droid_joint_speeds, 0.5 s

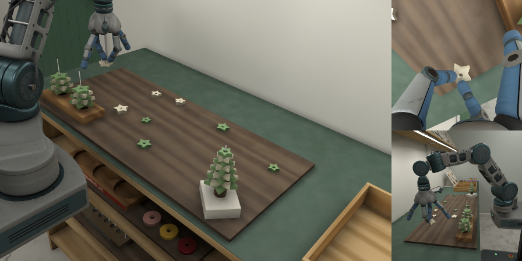R joints -67 42 31 75 -1 73 -75, 539 342 110, 1 1 -100, -18 98 0, 9, tips 0 -14 157, 108 0 150, 0 14 158, -108 0 150. Torso joints 564. Base. Camera -202 -710 639, 64 54 -54, 67 -74 6

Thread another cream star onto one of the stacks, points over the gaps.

[-0.21, 0.13, -0.59, 0.31, -0.03, 0.28, 0.32, 1.00, 0.000, 0.000, 0.000, -0.017, 0.000, 0.008, 0.000, 0.000, 0.000, 0.013, 0.000, 0.007, 0.000, 0.000, 0.000, 0.000]
